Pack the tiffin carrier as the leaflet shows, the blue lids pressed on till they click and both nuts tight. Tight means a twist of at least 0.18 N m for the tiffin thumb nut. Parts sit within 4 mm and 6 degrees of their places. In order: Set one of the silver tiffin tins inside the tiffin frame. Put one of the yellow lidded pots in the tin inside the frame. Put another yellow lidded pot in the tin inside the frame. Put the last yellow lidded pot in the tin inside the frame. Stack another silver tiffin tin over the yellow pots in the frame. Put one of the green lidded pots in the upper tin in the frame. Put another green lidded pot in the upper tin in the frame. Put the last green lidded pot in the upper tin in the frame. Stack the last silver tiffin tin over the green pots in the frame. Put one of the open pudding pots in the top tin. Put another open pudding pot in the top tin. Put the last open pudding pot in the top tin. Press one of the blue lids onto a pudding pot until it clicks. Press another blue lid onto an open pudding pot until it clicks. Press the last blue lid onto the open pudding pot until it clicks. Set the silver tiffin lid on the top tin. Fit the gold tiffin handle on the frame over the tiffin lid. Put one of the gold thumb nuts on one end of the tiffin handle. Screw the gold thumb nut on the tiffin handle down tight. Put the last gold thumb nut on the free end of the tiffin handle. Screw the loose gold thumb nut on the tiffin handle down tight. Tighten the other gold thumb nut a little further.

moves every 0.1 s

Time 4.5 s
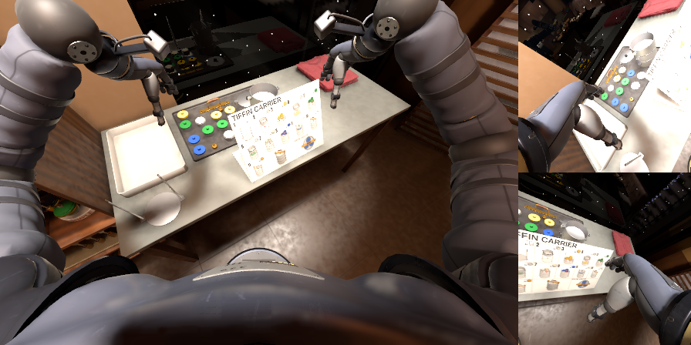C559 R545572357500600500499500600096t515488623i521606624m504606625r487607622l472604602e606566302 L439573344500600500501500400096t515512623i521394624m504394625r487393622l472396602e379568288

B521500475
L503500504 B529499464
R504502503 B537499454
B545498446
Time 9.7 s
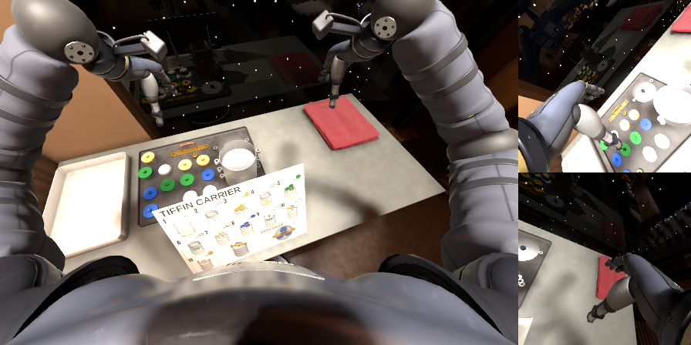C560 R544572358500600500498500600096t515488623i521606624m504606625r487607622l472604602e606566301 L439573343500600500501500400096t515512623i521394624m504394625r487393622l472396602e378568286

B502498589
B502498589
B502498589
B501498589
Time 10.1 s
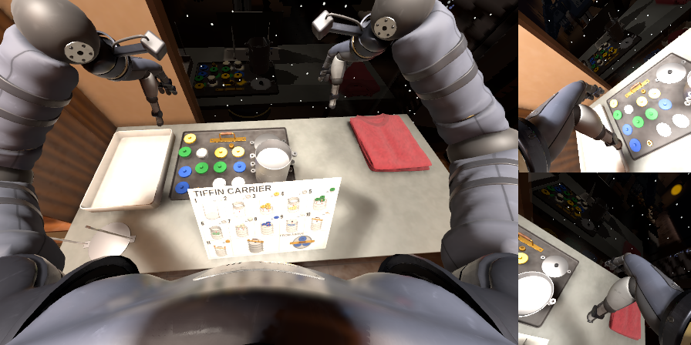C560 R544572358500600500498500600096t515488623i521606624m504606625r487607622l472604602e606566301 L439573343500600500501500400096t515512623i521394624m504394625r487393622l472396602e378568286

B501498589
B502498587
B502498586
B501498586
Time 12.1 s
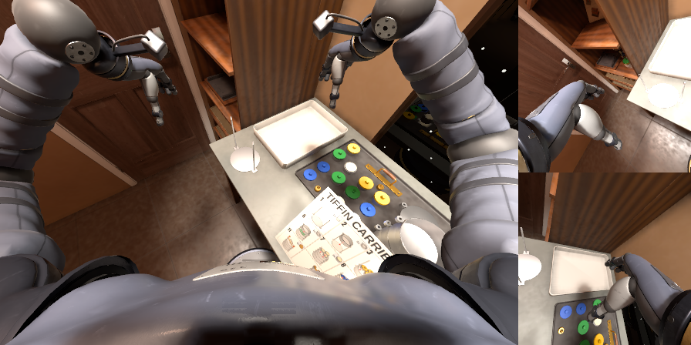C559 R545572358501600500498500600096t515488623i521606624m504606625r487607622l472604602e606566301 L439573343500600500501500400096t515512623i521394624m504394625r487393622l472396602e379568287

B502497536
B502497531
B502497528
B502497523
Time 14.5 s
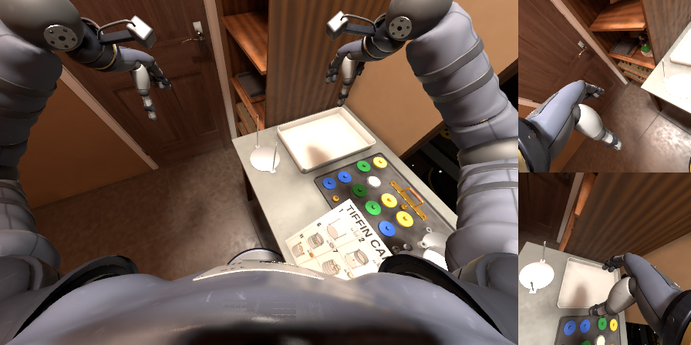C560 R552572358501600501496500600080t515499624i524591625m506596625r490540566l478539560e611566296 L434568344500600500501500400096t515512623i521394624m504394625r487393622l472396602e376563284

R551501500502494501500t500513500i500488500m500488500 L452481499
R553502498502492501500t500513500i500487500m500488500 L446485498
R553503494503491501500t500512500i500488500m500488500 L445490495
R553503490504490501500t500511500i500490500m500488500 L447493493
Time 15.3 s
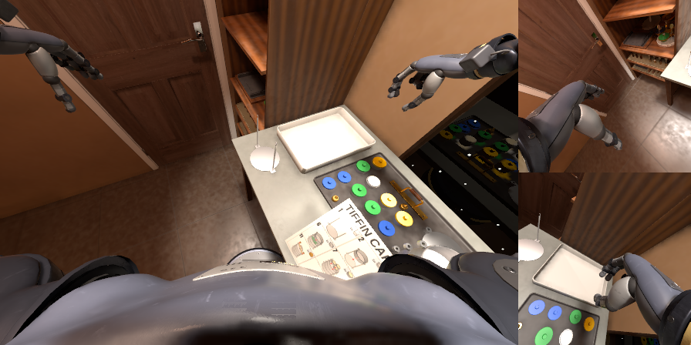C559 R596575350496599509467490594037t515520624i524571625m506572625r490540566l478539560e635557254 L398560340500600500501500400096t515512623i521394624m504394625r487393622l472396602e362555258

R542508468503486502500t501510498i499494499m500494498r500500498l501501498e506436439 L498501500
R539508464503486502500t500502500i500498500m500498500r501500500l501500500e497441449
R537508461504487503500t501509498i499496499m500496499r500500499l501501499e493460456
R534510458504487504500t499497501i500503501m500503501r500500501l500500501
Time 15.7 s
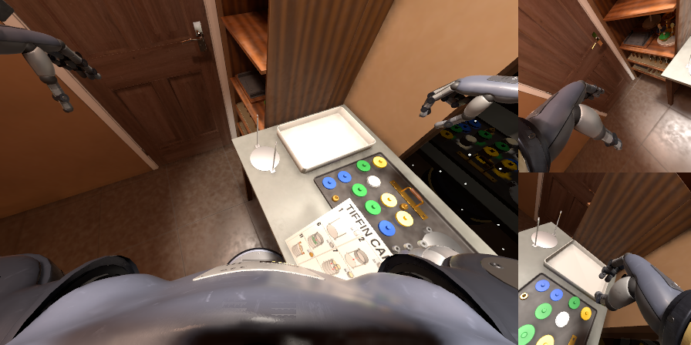C560 R613579335491599513450484585027t516526624i523567625m506568625r490540565l479539559e636534231 L398560340500600500501500400096t515512623i521394624m504394625r487393622l472396602e362554257

R531512455503487503500i500503500
R527514453502487503500
R523513452502488503500e494504472
R519514452502489503500e494509472
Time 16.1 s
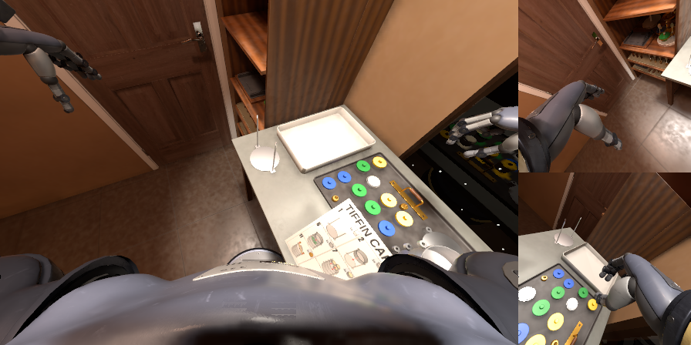C560 R625584316484597516437478574032t515523624i523570625m506570625r490540566l478539559e632531217 L397560340500600500501500400096t515512623i521394624m504394625r487393622l472396602e362554257

R517515451501489503500e494516472
R515516449501489502500e493520472
R513517449500490502500e492515475
R511517449500491502500e491516476
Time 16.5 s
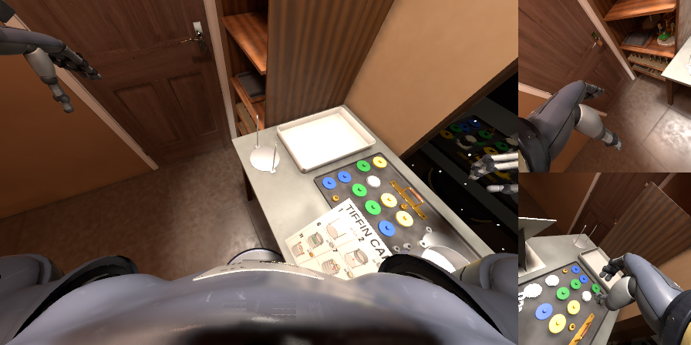C559 R632591295478596516428473564032t515523624i523570625m506571625r490540566l478539559e629538205 L398560340500600500501500400096t515512623i521394624m504394625r487393622l472396602e362554257

R509518450500492502500e490513477
R508519450500492502500
R507521450499493502500
R506522451499494501500
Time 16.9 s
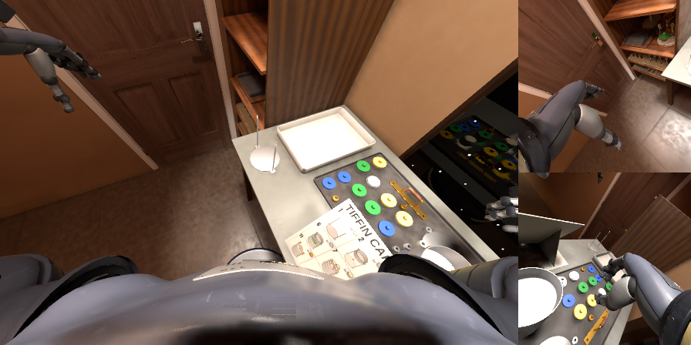C559 R636599273474595515423470557032t515523624i523570625m506571625r490540566l478539559e624542195 L398560340500600500501500400096t515512623i521394624m504394625r487393622l472396602e362554257

R505524452500495501500
R504527453500495501500
R503531458500496501500
R503535464499497501500
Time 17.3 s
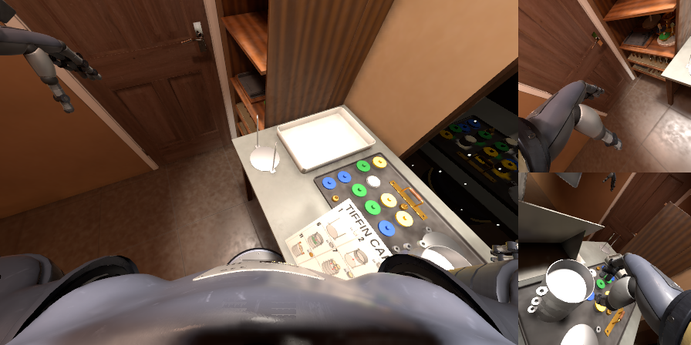C559 R637610253471595514420468551032t515523624i523570625m506571625r490540566l478539559e620545188 L398560340500600500501500400096t515512623i521394624m504394625r487393622l472396602e362554257

R502533475499498500500
R501527486
R500517495
R500507499
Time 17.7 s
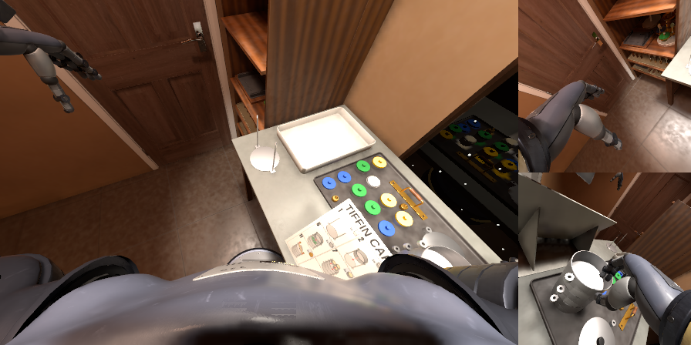C560 R638622246471595513419468550032t515523624i523570625m506571625r490540566l478539559e620549188 L398560340500600500501500400096t515512623i521394624m504394625r487393622l472396602e362554257

hold
hold
hold
hold
R498506498500499500500t500506500i500496500m500495500
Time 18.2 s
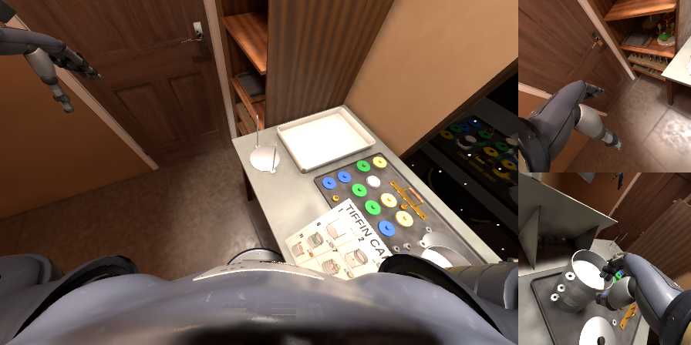C560 R638622246471595513419469550032t515523624i523570625m506571625r490540566l478539559e620549188 L398560340500600500501500400096t515512623i521394624m504394625r487393622l472396602e362554257

R497513496e503502503
R497517496t500506500i500496500m500495500 Le500499500
R498517497500500501500t500505500i500496500m500495500
R499515498t500504500i500496500m500495500
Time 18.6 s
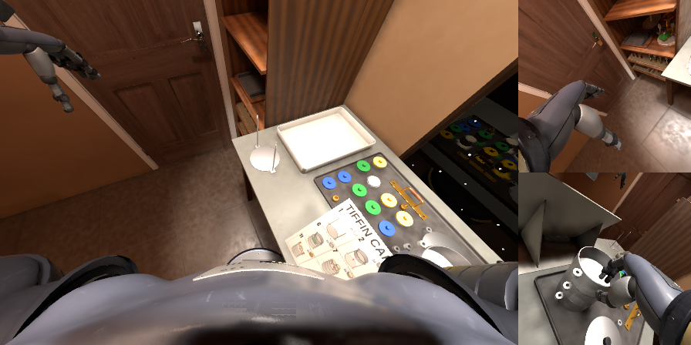C560 R637628244470595512419468549021t515530625i523566625m506565625r490540566l478539559e621551189 L398560340500600500501500400096t515512623i521394624m504394625r487393622l472396602e362554257

R500514499t500504500i500496500m500495500
R500512499t500505500i500496500m500495500e499510500
R500510500t500505500i500496500m500495500e499511500
R500506500t500505500i500496500m500495500e498506499
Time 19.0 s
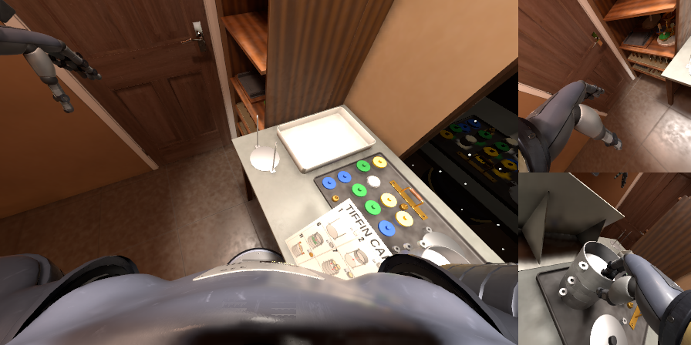C560 R637634244470595513419468549010t515535625i523561625m506558625r490540566l478539559e621555190 L398560340500600500501500400096t515512623i521394624m504394625r487393622l472396602e362554257

R500502500t500505500i500496500m500495500
Rt500505500i500496500m500495500
Rt500500499i500495500m500499499
Rt500499499i500495500m500500499
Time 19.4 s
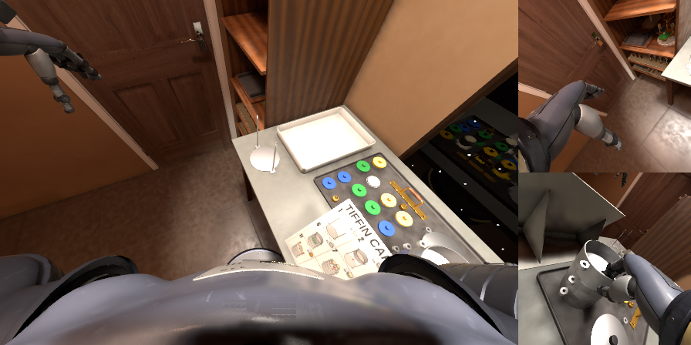C559 R637635244470595513419468549003t515538625i523556625m506555626r490540566l478539559e621556190 L398561340500600500501500400096t515512623i521394624m504394625r487393622l472396602e362554257

Ri500495500
Rt501509498i499498499m500495498
Rt502522492i498493496m499489495r500500497l501500498
Rt503527488i497490494m499486493
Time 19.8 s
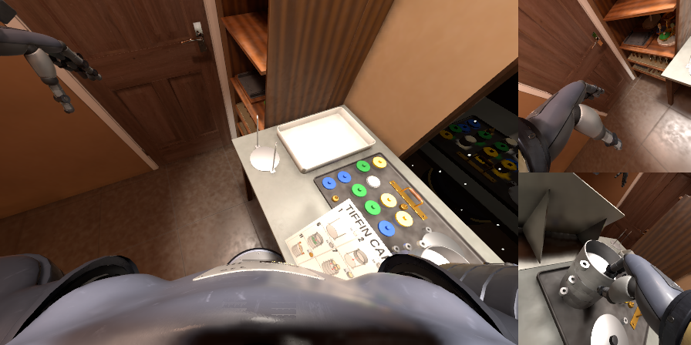C560 R637635244470595512419468549000t515540624i523552625m506555625r490540565l479539559e621556190 L398561340500600500501500400096t515512623i521394624m504394625r487393622l472396602e362554257

Rt504529486i497487494m499485492r500500497l501500497
Rt505531484i497485493m499483490r500500497l501500497
Rt505532483i497483492m498482490r500500497
Rt505532482m496482489r500500497l500500498
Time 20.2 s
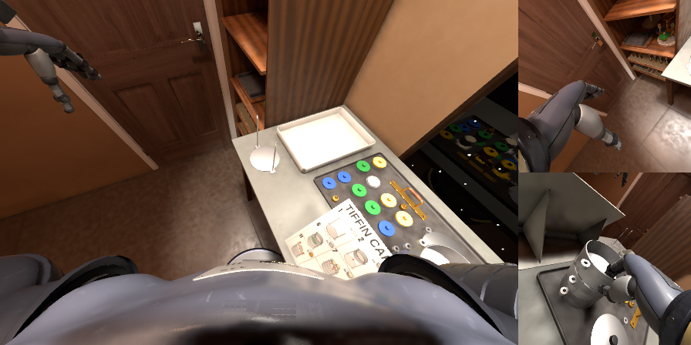C560 R637635244470595512419468549000t514542623i523552625m506554625r490540561l479539555e621556190 L398561340500600500501500400096t515512623i521394624m504394625r487393622l472396602e362554257

Rr500500497l500500498
Rt506533482l500500498
hold
Rt506534481m497481488r500501498l500501498
R500499500
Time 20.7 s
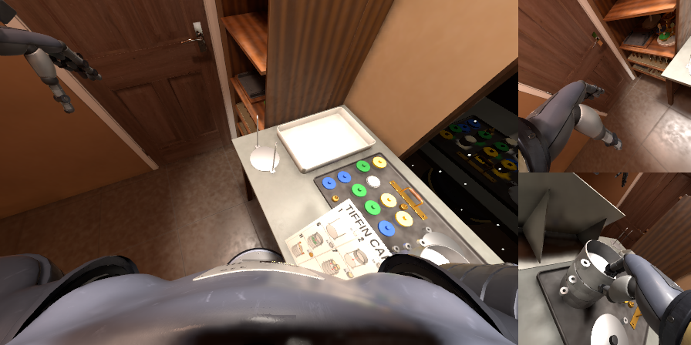C560 R637635244470595512419468549000t515542623i525552625m507554625r490540558l479539553e621556190 L398561340500600500501500400096t515512623i521394624m504394625r487393622l472396602e362554257

R500493500
R500486500t506534480i495483491m498480488r499501499l500501499
R499480500t506535480
R499476499t507535479i495482490m498480487r500501499l500501499
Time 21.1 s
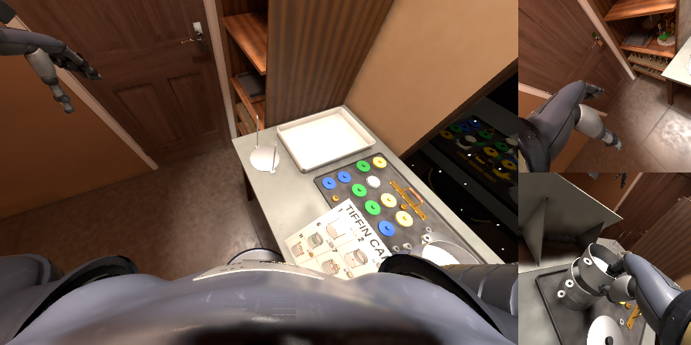C560 R637629244470595512419468549000t514543623i520554625m506553625r490541557l478541551e620553188 L398561340500600500501500400096t515512623i521394624m504394625r487393622l472396602e362554257

R499466500t507536478i498479489r500502499
R500457500m499481488
R500451500
R500449500e493479493
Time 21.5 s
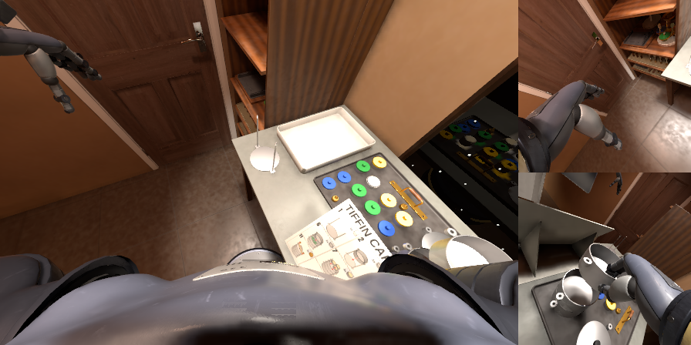C560 R637610244471595512419469549000t515543623i522554625m506553625r490543556l478541551e617546185 L398561340500600500501500400096t515512623i521394624m504394625r487393622l472396602e362554257

R499450500e492477494
R499454500
R500464500
R500475500
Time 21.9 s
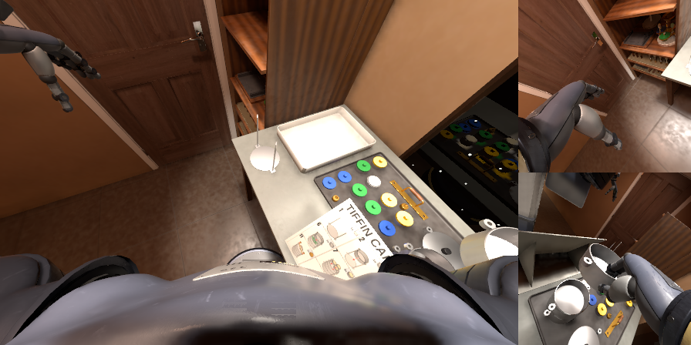C560 R637592244471595512419469549000t515543623i522554625m506553625r490543556l478541551e614537182 L398560340500600500501500400096t515512623i521394624m504394625r487393622l472396602e362554257

R500488500
R500496500
hold
hold
R495500512t506535479i496479489
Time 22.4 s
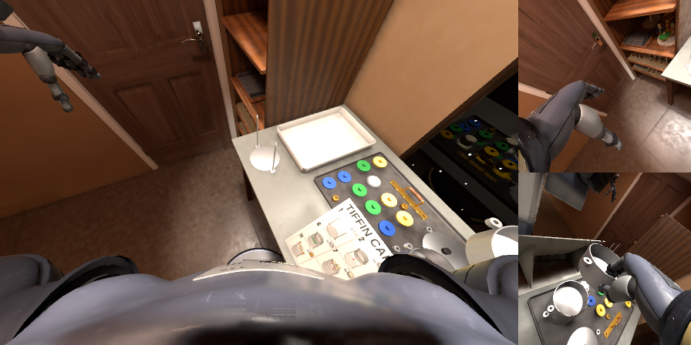C560 R637590244470595512419468549000t515543623i522554625m506553625r490543556l478541551e614536182 L398560340500600500501500400096t515512623i521394624m504394625r487393622l472396602e362554257

R490499525
R485499538
R482500547i495481490m498480487
R479500551e516511517
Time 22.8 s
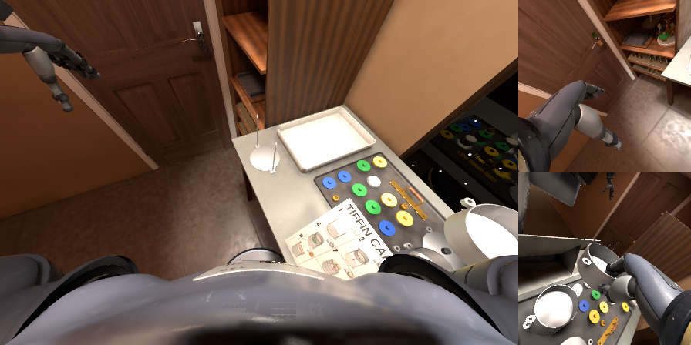C559 R631590259470595512419468549000t515543623i524553625m506554625r490543556l478541551e618537187 L398560340500600500501500400096t515512623i521394624m504394625r487393622l472396602e362554257

R478500552e517515519
R477499552501499500500e518511523
R475500551e518504527
R474500551
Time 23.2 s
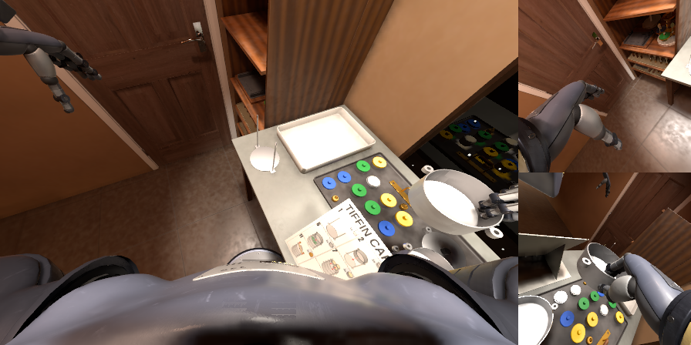C559 R621591281470595511418469548000t515543623i524553625m507554625r490543556l478541551e625541197 L398560340500600500501500400096t515512623i521394624m504394625r487393622l472396602e362554257

R473500550
R472500550
R470501548501500501500
R469501547
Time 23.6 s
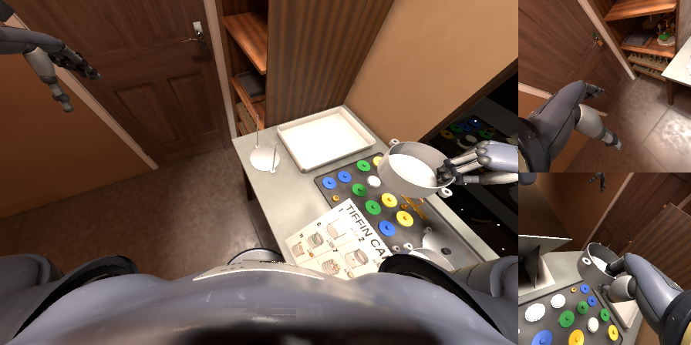C560 R609591302470595511418468548000t515543623i524553625m507553625r490543556l478541551e633543212 L398560340500600500501500400096t515512623i521394624m504394625r487393622l472396602e362554257

R468501547501500500500
R466501546
R465501545501499500500
R463502544
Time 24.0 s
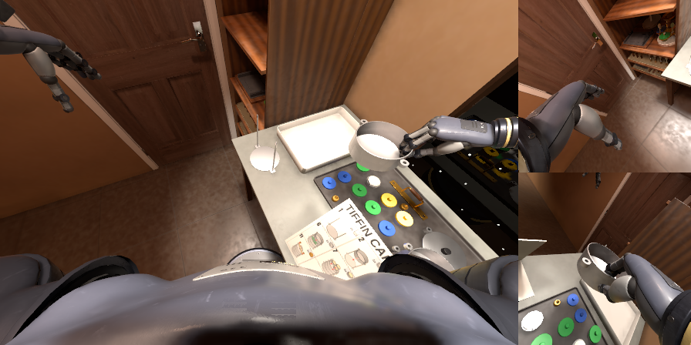C560 R594592321470595511418469547000t515543623i524553625m507554625r490543556l478541551e637546230 L398560340500600500501500400096t515512623i521394624m504394625r487393622l472396602e362554257

R462503542
R460503540
R458503538
R457503536501499500500
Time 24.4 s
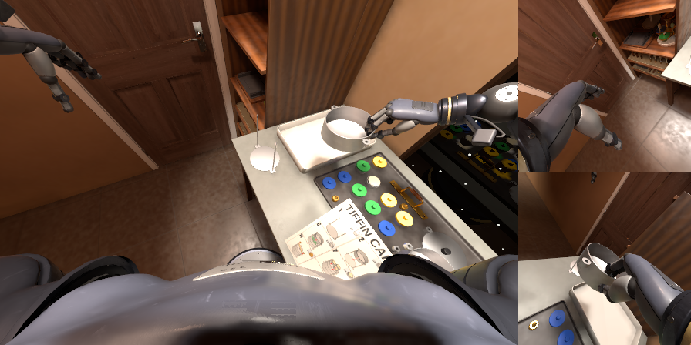C560 R577594339470595511417469547000t515543623i524553625m507554625r490543556l478541551e636550250 L398560340500600500501500400096t515512623i521394624m504394625r487393622l472396602e362554257

R455504535
R453505532
R452506530e485506543
R451506526501500501500e482505542
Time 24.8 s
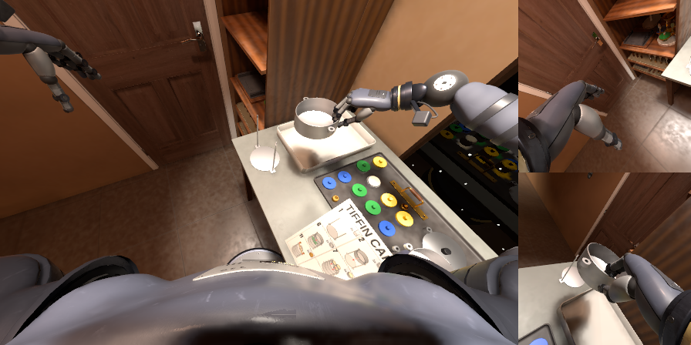C560 R557597352470595510417469546000t515543623i524553625m507554625r490543556l478541551e631554270 L398560340500600500501500400096t515512623i521394624m504394625r487393622l472396602e362554257

R450507524m497479486e479504542
R448510520501500500500
R448511518
R450514514
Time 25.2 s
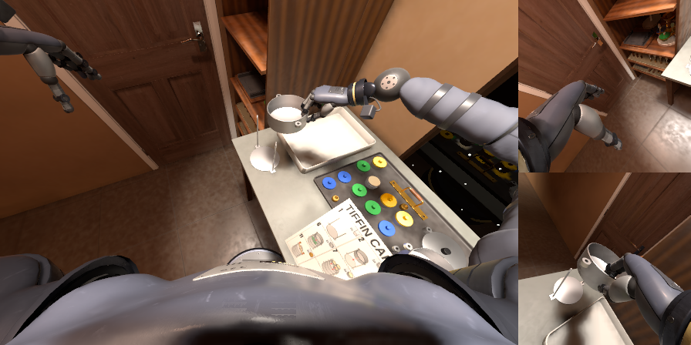C560 R535601361470595510416469545000t515543623i524553625m507554625r490543556l478541551e621556287 L398560340500600500501500400096t515512623i521394624m504394625r487393622l472396602e362554257

R456517510e476504529
R471520506e483504519 L500499499
R487518503501500501500
R497512501
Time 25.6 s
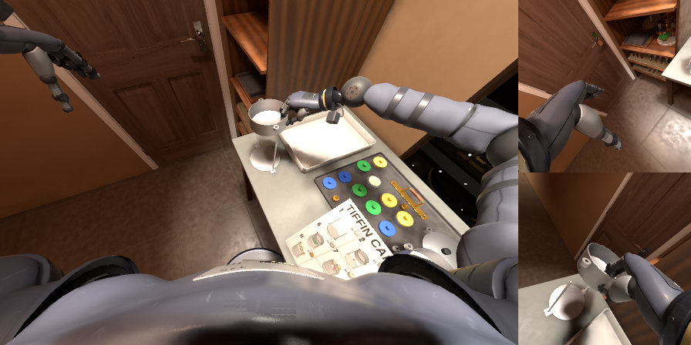C560 R522609364470595510416469545000t515543623i524553625m507553625r490543556l478541551e614558296 L398560340500600500501500400096t515512623i521394624m504394625r487393622l472396602e362554257

R501504500
R501500499501500500500
hold
hold
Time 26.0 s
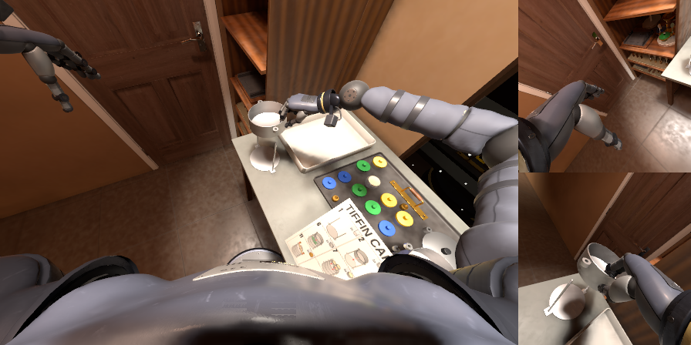C560 R522610364470595511416468545000t515543623i524553625m507553625r490543556l478541551e613559296 L397560340500600500501500400096t515512623i521394624m504394625r487393622l472396602e362554257

hold
R501499500
hold
hold
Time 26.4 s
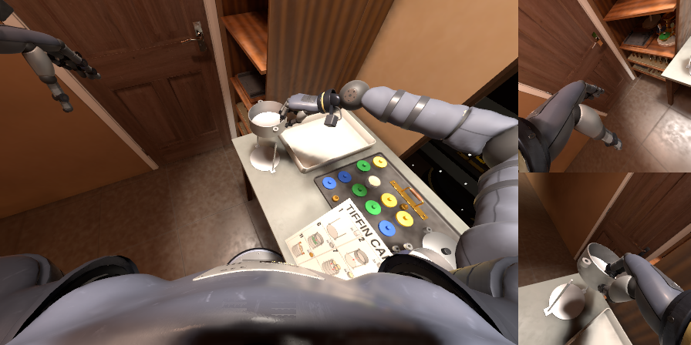C560 R522610364470595511416468545000t515543623i524553625m507553625r490543556l478541551e613559296 L397560340500600500501500400096t515512623i521394624m504394625r487393622l472396602e362554257

hold
R500500500501497502500
R500502500501495504500
R501504499501492505500
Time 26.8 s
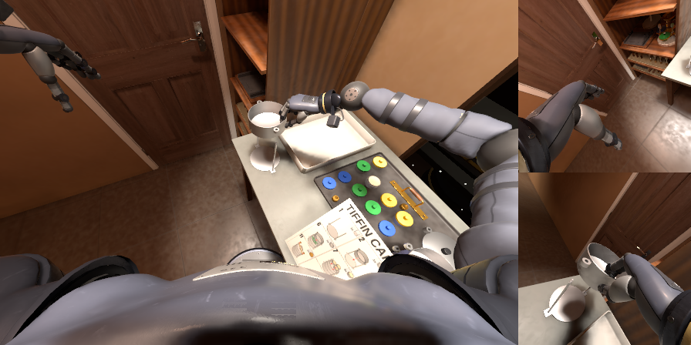C560 R522610364467594510415465540000t515543623i524553625m507553625r490543556l478541551e613562295 L398560340500600500501500400096t515512623i521394624m504394625r487393622l472396602e362554257

R501507500502491506500
R500515500502494504500
R500523499501498502500
R500522499
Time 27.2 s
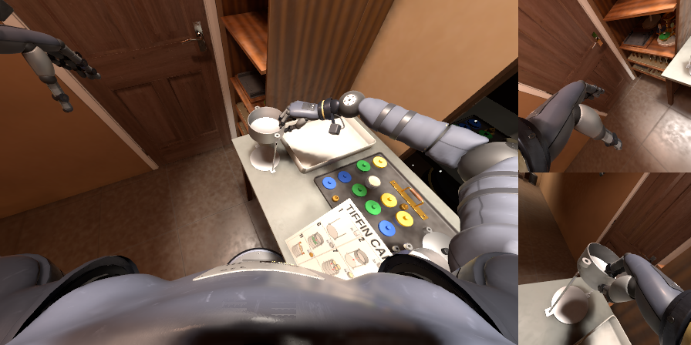C560 R522618364462592509414461533000t515543623i524553625m507553625r490543556l478541551e612570295 L397560340500600500501500400096t515512623i521394624m504394625r487393622l472396602e362554257

R500516500
R500508500
hold
hold
